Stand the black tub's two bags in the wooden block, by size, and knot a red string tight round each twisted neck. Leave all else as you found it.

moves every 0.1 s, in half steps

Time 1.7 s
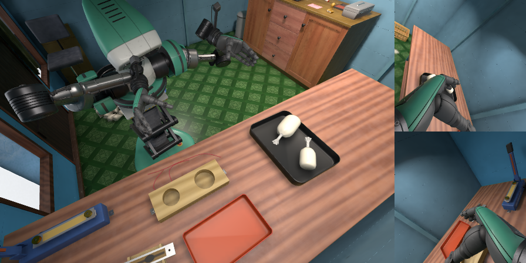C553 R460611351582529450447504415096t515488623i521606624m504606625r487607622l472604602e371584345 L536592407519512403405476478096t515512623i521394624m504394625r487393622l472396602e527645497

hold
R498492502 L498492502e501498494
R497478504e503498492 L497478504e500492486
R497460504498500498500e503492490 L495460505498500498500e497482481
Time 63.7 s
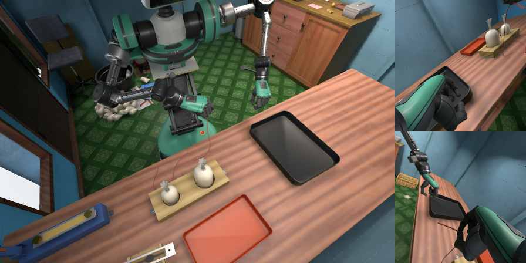C553 R502639377534594502594466491000t517539607i519551608m507545563r490543556l478542551e388630404 L563668413482596480487518598004t517467606i518439608m506457574r490460566l479461560e580589522

R541562551494482499500e519524507
R541564549494482499500 L498500500
R546564541494482499500 L492502497502498500500
R552562534496482499500 L483506493502496500500
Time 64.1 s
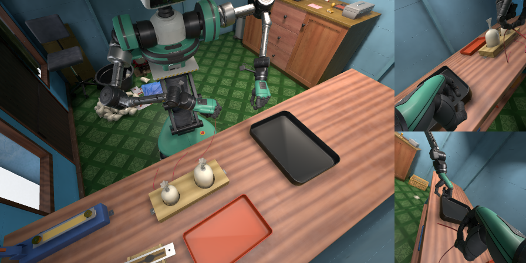C553 R511652387534594502594465505000t518539607i519551608m507545563r490543556l478542551e394635406 L562668413482596481486517598004t517467606i518439608m506457574r490460566l479461560e580590522

R555560524498482500500 L468514487504494501500
R556560515500482500500 L455520479506490501500
R549558495500482500500 L441524473508488501500
R540556474500486500500 L434526470510486503500
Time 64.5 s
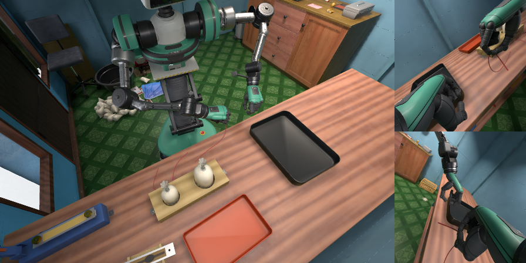C553 R523665388533594507592466518000t518539607i519551608m507545563r490543556l478542551e406639407 L552673409482597484479512597004t517467606i518439608m506457574r490460566l479461560e581601518

R527554452500488500500 L430526469510486503500
R515552438500490500500 L430526469510486501500
R496548433502492500500 L432526470510486501500
R477546436504494501500 L432528470508486501500
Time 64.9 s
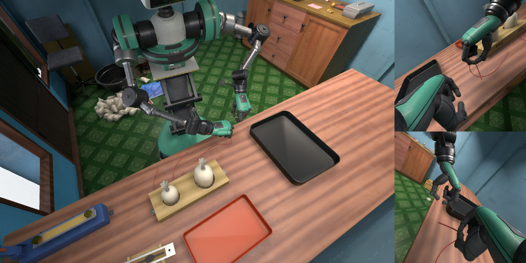C553 R524676376533594511591466524000t518539607i519551608m507545563r490543556l478542551e417639408 L537679402481598489468505595004t517467606i518439608m506457574r490460566l479461560e579622508

R459540439506496501500 L434528468508488501500
R445536445508498503500 L440526467508490499500
R438534454513504506500 L450526466507492497500
R434534466519510509500 L457524465503496494500e468542445
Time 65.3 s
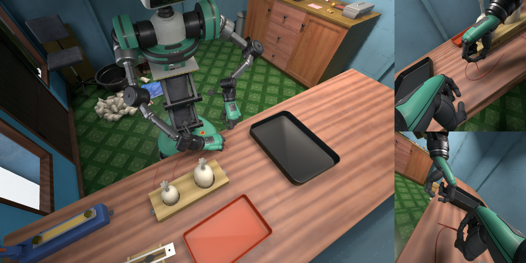C553 R513683365530593519592466520000t518539607i519551608m507545563r490543556l478542551e420637407 L525685395483598493461500592004t517467606i518439608m506457574r490460566l479461560e571638496

R428534481527520512500 L463522464503498494500
R428530497532530515500e435520502 L465520462503500492500
R432526510537538510500e419528512 L469518467503500492500
R441522515540542504500e418534522 L474514472501500494500
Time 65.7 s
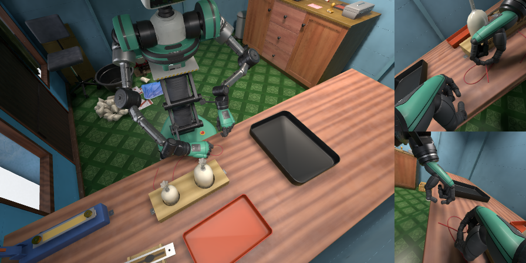C553 R498690366529589534596472491000t518539607i519551608m507545563r490543556l478542551e408641408 L519689388487599495461500592004t517467606i518439608m506457574r490460566l479461560e564644485

R457516514532536501500 L483512481501500496500
R476508511520524499500 L492508489
R491502507510512498500 L497502493
R497502504504506499500
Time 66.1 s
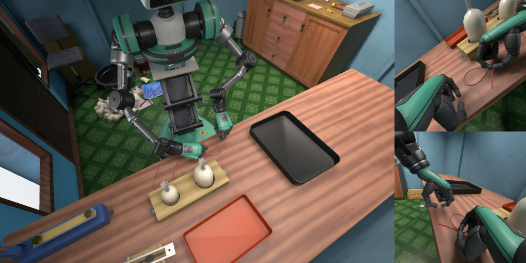C553 R494691368536584541592474473000t518539607i519551608m507545563r490543556l478542551e397645412 L517690385489599495461500592004t517467606i518439608m506457574r490460566l479461560e561646482

hold
R498500500
hold
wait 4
R502500502
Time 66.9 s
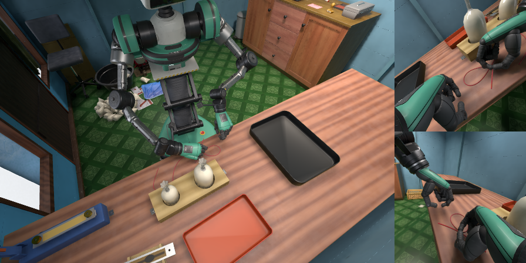C553 R494691368536584541592474472000t518539607i519551608m507545563r490543556l478542551e397646412 L517690385489599495461500592004t517467606i518439608m506457574r490460566l479461560e561646482

L500500500
hold
R500498500
hold
L500500500500502500500
L497500491500508498500
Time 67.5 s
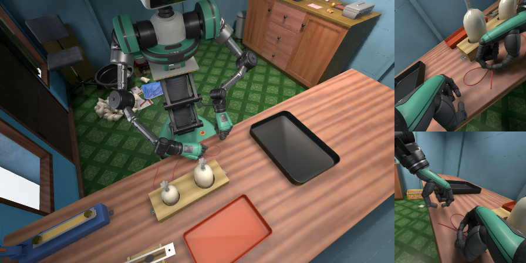C553 R494691368536584541592474472000t518539607i519551608m507545563r490543556l478542551e397646412 L517690385489599495462500592004t517467606i518439608m506457574r490460566l479461560e561646482

L497502481498518498500
L493506467496534497500
L492510456495548495500
L491512454495548495500
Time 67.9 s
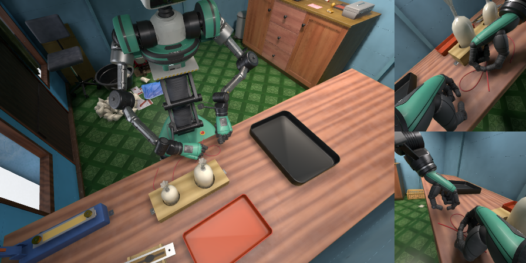C553 R494691368536584541592474472000t518539607i519551608m507545563r490543556l478542551e397646412 L515692379491599496483503599004t517467606i518439608m506457574r490460566l479461560e561645478

L494514461494540497500
L496516475496524499500
L498516490498510500500
L498514498498504500500
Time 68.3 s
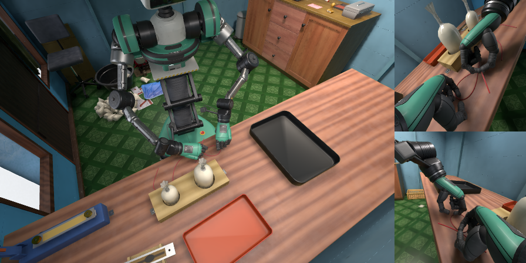C553 R494691368536584541592474472000t518539607i519551608m507545563r490543556l478542551e397646412 L514695373491600496503505600004t517467606i518439608m506457574r490460566l479461560e561644475

L500510500
hold
hold
hold
L500502502
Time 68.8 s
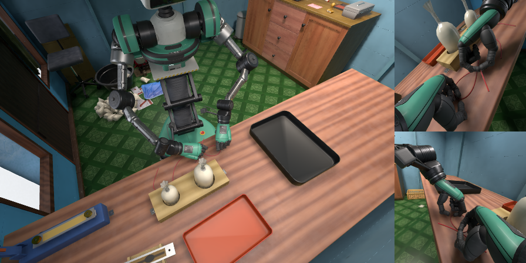C553 R494691368536584541592474472000t518539607i519551608m507545563r490543556l478542551e397646412 L514697373491599495504505600004t517467606i518439608m506457574r490460566l479461560e560644475

L500504502
L500504500
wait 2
Lt500496500i500505500
L500502500
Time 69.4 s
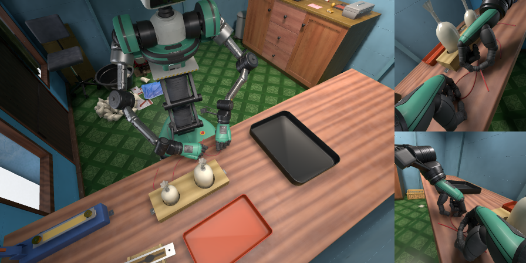C553 R494691368536584541592474472000t518539607i519551608m507545563r490543556l478542551e397646412 L514697373491599495504505600002t517466606i518440608m506457574r490460566l479461560e560644475

Li500505500
Lt500498501i500505500
Li500505500
Lt500498501i501505500
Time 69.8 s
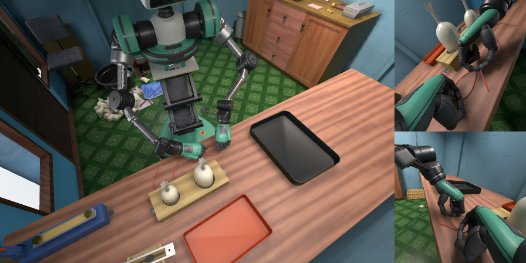C553 R494691368536584541592474472000t518539607i519551608m507545563r490543556l478542551e397646412 L514697373491599495504506600000t517462606i519447608m506457574r490460566l479461560e560644475

Lt500497500i501505499
Lt500496500i501505498
Lt500496500
Lt500501500i500501499
Lt501497498i501504497m500500499r500500499l500499499
Lt501494496i501507495m500500497r500500497l500500498
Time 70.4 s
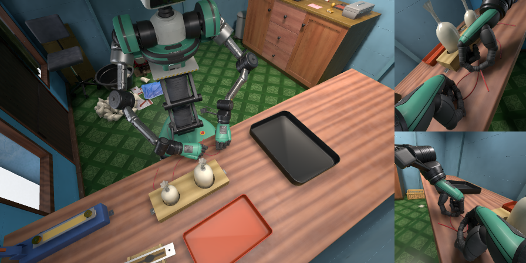C553 R494691368536584541592474472000t518539607i519551608m507545563r490543556l478542551e397646412 L514697373491599495504506600000t518461606i520449608m506457574r490460566l479461559e560644475

Lt501492496i502508495l501500497
Lm500500497r500500497l501499497
Lm500500497r500500497l501499497
Lm500500497r500500497
